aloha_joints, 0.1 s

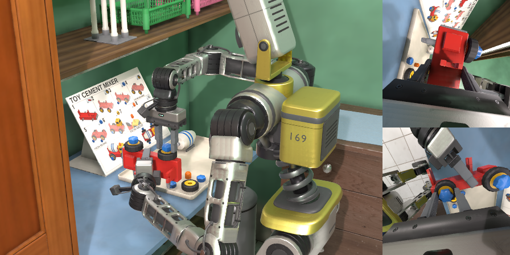R joints 93 0 -85 97 -86 95 8, 334 82 218, 1 0 -100, 100 -2 1, 41. L joints -9 27 -9 116 -76 42 14, 403 87 148, 50 -87 0, 0 0 100, 70. Torso joints 391. Base. Camera -505 1361 913, 47 -79 -38, -86 -50 -1
[-0.166, 0.471, -0.162, 2.018, -1.329, 0.730, 0.253, 0.63, 1.632, 0.008, -1.489, 1.692, -1.506, 1.651, 0.140, 0.37, 0.391, 0.000, 0.000, 0.000]

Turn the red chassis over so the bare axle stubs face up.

[-0.166, 0.471, -0.161, 2.019, -1.327, 0.730, 0.252, 0.54, 1.623, 0.005, -1.481, 1.686, -1.509, 1.661, -0.335, 0.37, 0.391, 0.000, 0.000, 0.000]
